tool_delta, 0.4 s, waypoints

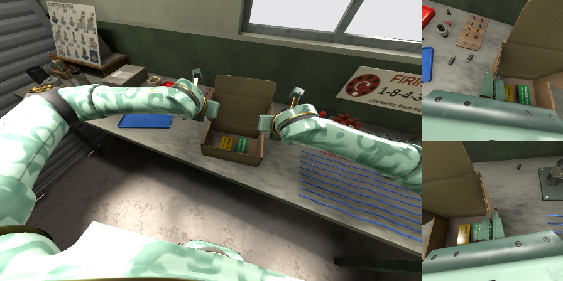R 205 356 356, 11 69 72, 99 -1 -14, 3. L -9 343 418, 26 69 67, 93 0 -36, 3. Base. Camera 511, 0 78 62, 100 0 0

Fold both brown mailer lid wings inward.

R479484500480527519501 L477514499519527479501 B500500500
